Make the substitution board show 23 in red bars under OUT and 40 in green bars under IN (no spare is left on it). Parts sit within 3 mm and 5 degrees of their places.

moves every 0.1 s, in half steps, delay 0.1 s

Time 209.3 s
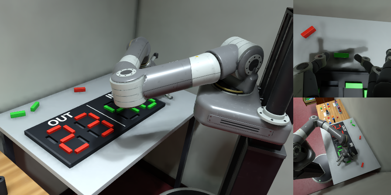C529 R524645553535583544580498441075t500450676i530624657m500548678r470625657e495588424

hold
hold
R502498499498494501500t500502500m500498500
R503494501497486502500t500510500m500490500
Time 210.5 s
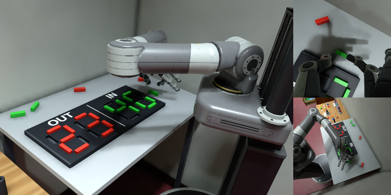C529 R525641554510591539598497482033t500469675i530623658m500525676r470623659e490567432

R503498505487466498500t500506499i500498502m500491498r500499501
R503500505486466499500t500497502i500502498m500508503r500501499
R502502503486466499500i500501499r500502498e495456550
R502502503487466498500
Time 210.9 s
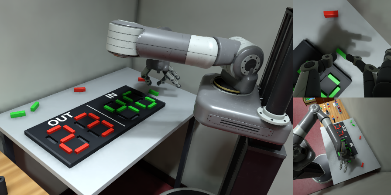C529 R525641555501595531599496509028t500472675i530623658m500523677r470621660e488556442

R502504503486466497500
R502504503486466497500
R503504505488466496500
R502506503489466493500
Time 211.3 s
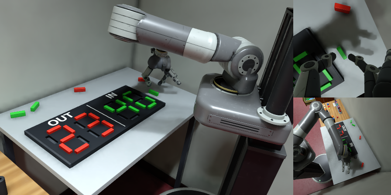C529 R525642555496598522593496536035t500470676i530625657m500528678r470622659e489547453

R502508503489466493500
R500508504489466493500e505486539
R502508503489466493500e504490533
R502508503490466492500
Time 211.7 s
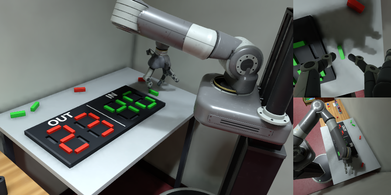C529 R526644556497599512580495559035t500470676i530625657m500528678r470622659e490542462

R500508504492468491500
R499508503493472493500
R498506501494478494500
R503504501497486495500
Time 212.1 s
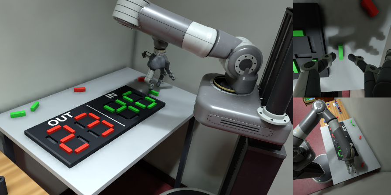C529 R526646556501600506564495577035t500470676i530625657m500528678r470622659e491540467

R501504502498490497500
R500502500
hold
R500500500500500500500
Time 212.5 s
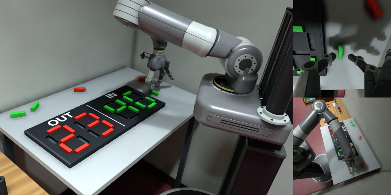C529 R526647557503600504559495581035t500470676i530625657m500528678r470622659e491540468

hold
R500500500
R500502500t500505500m500496500
R499512498m500495500
R496522498t500505500m500495500
R497524499t500505500m500495500
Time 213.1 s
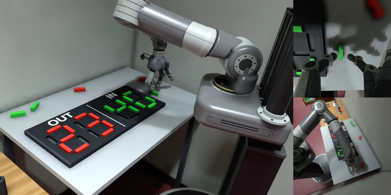C529 R526649556503600504559495581029t500473676i530625657m500525678r470622659e491541468

R498522501t500505500m500495500
R500516500t500505500m500495500
R500508500t500505500m500495500
Rt500505500m500495500
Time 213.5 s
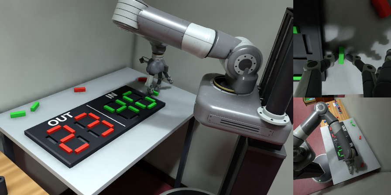C529 R525653556503600504559495581018t500478676i530625657m500520678r470622659e490544469

R500500500t500505500m500495500
Rt500502500m500495500
Rt500504498i500498501m500494497r500502498
Rt500508496i500494505m500488494r500498501
Rt500512495i500493506m500482492r500494505
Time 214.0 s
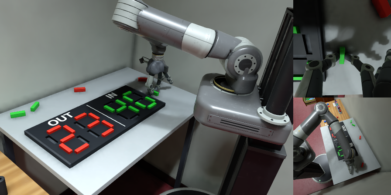C529 R525653556503600504559495581012t500481676i530624657m500517679r470622659e490544469

Ri500492506m500483493r500492506
R500496500i500492506r500493505
R500488500i500492506r500495503
R500474500i500492505r500499501e502492496
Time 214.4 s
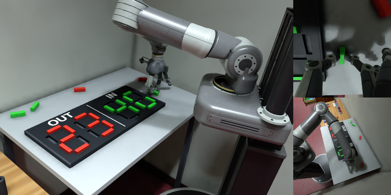C529 R525653556503600504559495581010t500482675i530615664m500516677r470610669e490544469

R496462498i500492505r500501499e503482486
R480458486i500492505
R461458475497500499500i500492505
R443474460496502500500i500492505
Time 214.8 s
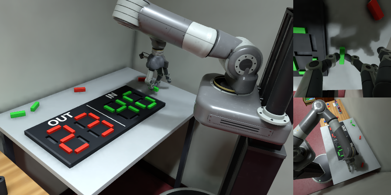C529 R523645555503600505559495581010t500482675i530606670m500516677r470605672e491540465

R430492454i500492504
R433510456498500501500
R446520465498498501500e495520461
R465518477i500497501
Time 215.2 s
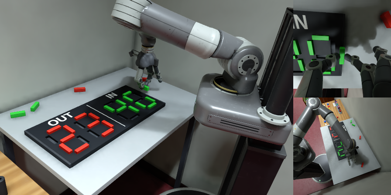C529 R510643546502600503559496580010t500482675i530597675m500516677r470603674e491538453

R483512487498500501500
hold
R498502501499500503500
hold
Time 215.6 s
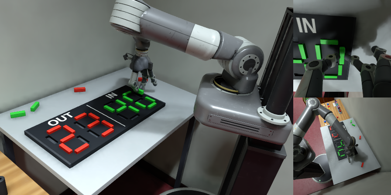C529 R505646542502600502559497581010t500482675i530594676m500516677r470603674e490541450

R500500500
hold
hold
R498500497
R497502495501500497500
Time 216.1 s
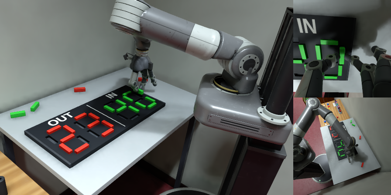C529 R505646543501600502559498581010t500482675i530594676m500516677r470603674e490540450

R498506497
R499512498500500500500
R500512500
R500510500
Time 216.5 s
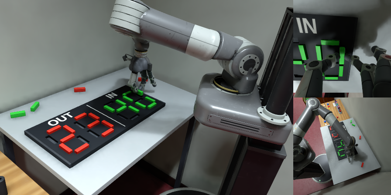C529 R504647542502600502559497581010t500482675i530594676m500516677r470603674e490542449

R500508500
R501506502
R501506502
R500508500
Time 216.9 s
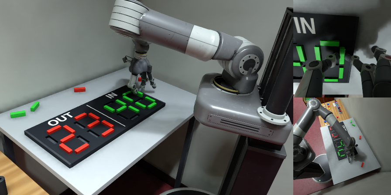C529 R504649542502600502559497581010t500482675i530594676m500516677r470602674e490543450

hold
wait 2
R502502499t500505498m500492497r500503498
R502500499t500499500m500499500r500501500
R502496499t500498500m500501500
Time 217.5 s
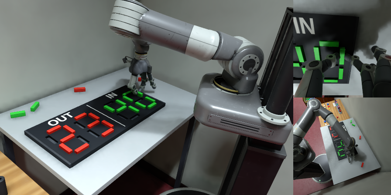C529 R504650542502600502559497581011t500482675i530594676m500516678r470602674e490543450

R502492499t500497500m500503500
R505484504t500497500m500504500
R507474512502502499500t500492500i500509496m500508500r500506496
R514474519503502498500t500490500i500517491m500510500r500514491
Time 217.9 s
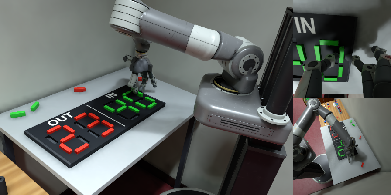C529 R505647543502600502559497580017t500479676i530594676m500519678r470603673e490542450

R518482526503500498500i500517491e499500514
R518492526503500498500i500516490r500512491
R515502521502500496500i500515489r500511491
R508510509i500512490
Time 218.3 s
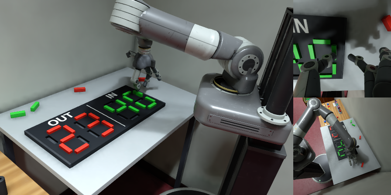C529 R509644548504600505560494580035t500470676i530614666m500528678r470617664e490541453

R500518500502500499500r500506495
R498520497
R498518497i500502498
R499514498t500498501
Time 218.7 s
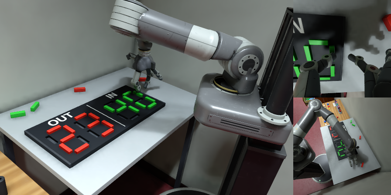C529 R509647548504600505560493580035t500471675i530624658m500528678r470625657e489543453

hold
hold
R500494500t500487501m500509500
R500480500t500475501m500518500
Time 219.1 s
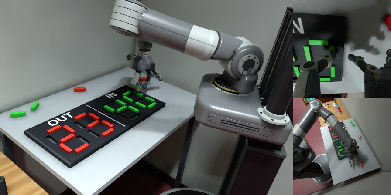C529 R509647548504600505560494580035t500471675i530624657m500529678r470624657e489543454

R507464500t500474500m500521500
R514448501t500484500
R523428503t500494500e514454496
R530410507e520444497
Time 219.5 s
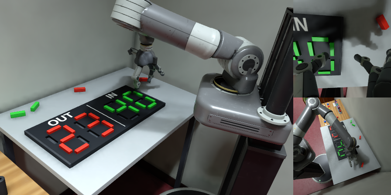C529 R511638548504600506560493580078t500447676i530624657m500549678r470624657e491538453

R535402507e525436499
R535406507e526438500
R534438505e519458507
R531476505
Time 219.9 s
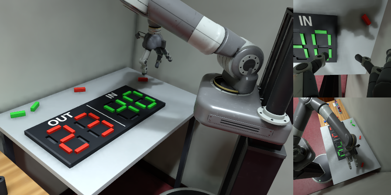C529 R518617550504600506560493580080t500447676i530624657m500550678r470624657e496525452

R524498504
R516500504
R511498503
R505496501
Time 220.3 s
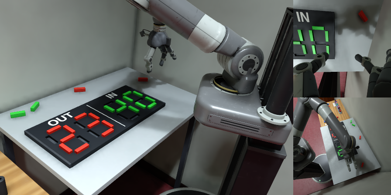C529 R523616550504600506560493580080t500447676i530624657m500550678r470624657e497522454

hold
R500498500
hold
hold
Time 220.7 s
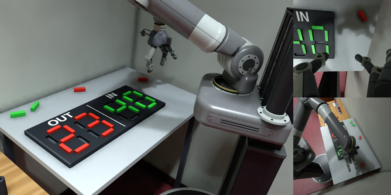C529 R524616551505600506560493580080t500447676i530624657m500550678r470624657e498521454

hold
hold
hold
hold
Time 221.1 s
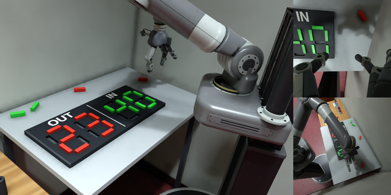C529 R523616551505600506560493580080t500447676i530624657m500550678r470624657e498521454

hold
hold
hold
hold
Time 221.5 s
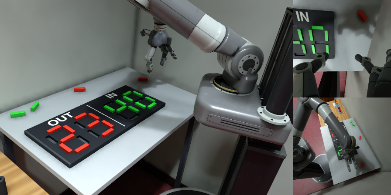C529 R524616551505600506560493580080t500447676i530624657m500550678r470624657e498521454

done
